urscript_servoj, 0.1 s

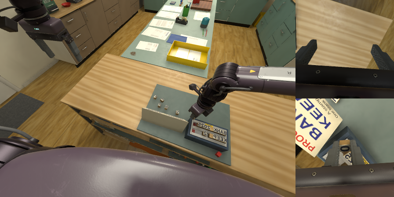R joints 111 41 -126 116 -63 4 -64, 419 -181 125, 0 0 -100, 71 -71 0, 21. L joints -9 140 12 100 -77 47 116, 432 398 397, 0 0 -100, 0 100 0, 110. Torso joints 822. Base. Camera 125 14 661, 55 10 -83, 19 -98 0
servoj([1.9296, 0.7214, -2.2022, 2.0207, -1.1050, 0.0722, -1.1238]) # right
rq_move(207) # right
servoj([-0.1626, 2.4370, 0.2179, 1.7533, -1.3354, 0.8282, 2.0312]) # left
rq_move(0) # left
set_torso([0.822])
set_base([0.000, 0.000, 0.0000])

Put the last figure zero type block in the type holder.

servoj([1.9433, 0.8906, -2.2169, 2.1876, -1.1540, -0.0052, -1.5500]) # right
rq_move(229) # right
servoj([-0.1658, 2.4360, 0.2192, 1.7542, -1.3327, 0.8249, 2.0348]) # left
set_torso([0.823])
set_base([0.000, 0.000, -0.0001])
